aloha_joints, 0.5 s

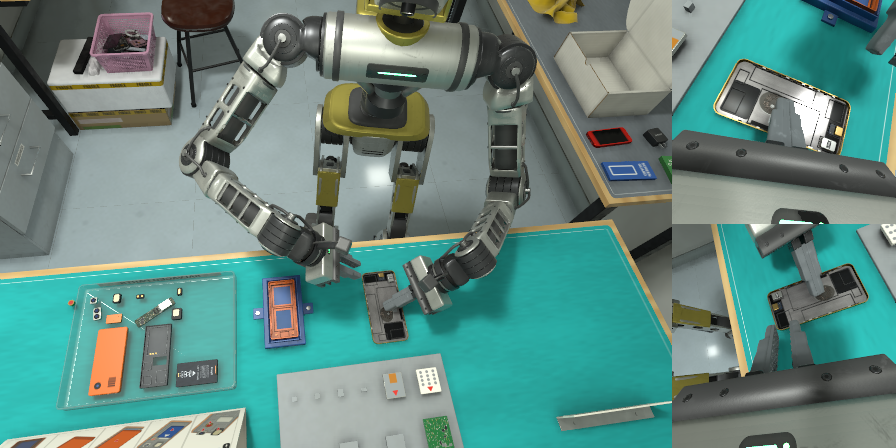R joints 43 35 -46 103 -93 76 -45, 421 -45 75, -5 69 -72, 100 7 0, 16. L joints 23 20 -27 102 -125 74 -34, 472 41 17, 28 -66 -69, -92 -38 -1, 0. Torso joints 368. Base. Camera 738 -104 840, -48 2 -88, -7 100 6
[0.403, 0.347, -0.471, 1.775, -2.175, 1.289, -0.601, 0.00, 0.757, 0.619, -0.804, 1.802, -1.626, 1.333, -0.792, 0.14, 0.368, 0.000, 0.000, 0.000]

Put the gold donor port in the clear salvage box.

[0.402, 0.344, -0.481, 1.759, -2.184, 1.293, -0.602, 0.00, 0.765, 0.456, -0.920, 1.704, -1.691, 1.313, -0.862, 0.14, 0.368, 0.000, 0.000, 0.000]
